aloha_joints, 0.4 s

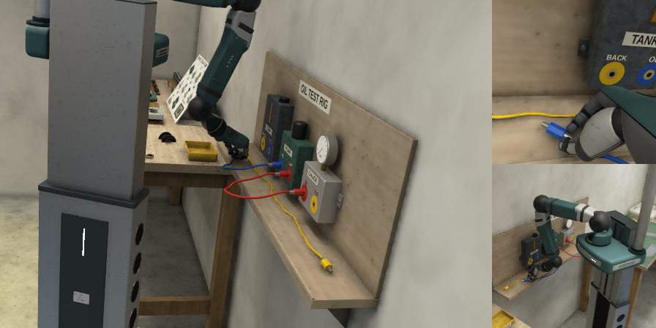R joints 56 80 123 -70 50, 314 -313 15, 56 -1 -83, -7 -100 -3, 3, tips 15 34 125, 16 60 126, 7 43 74. Torso joints 938. Base. Camera -1409 -560 584, 94 12 -32, 17 -98 13
[0.978, 1.395, 2.143, -1.218, 0.874, 0.03, 0.015, 0.034, 0.125, 0.016, 0.060, 0.126, 0.007, 0.043, 0.074, 0.938, 0.000, 0.000, 0.000]

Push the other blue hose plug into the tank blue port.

[0.977, 1.400, 2.139, -1.211, 0.876, 0.00, 0.016, 0.051, 0.118, 0.019, 0.041, 0.118, 0.007, 0.043, 0.071, 0.938, 0.000, 0.000, 0.000]
